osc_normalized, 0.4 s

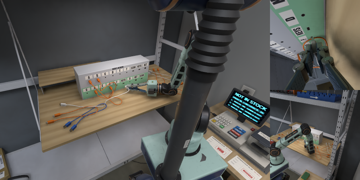R 513 87 44, 45 89 -8, -5 -6 -100, 10. Camera -280 349 583, 78 -29 -56, -33 -94 4

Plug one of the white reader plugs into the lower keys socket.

[0.098, 0.015, 0.021, -0.013, -0.037, -0.001, 1.00]
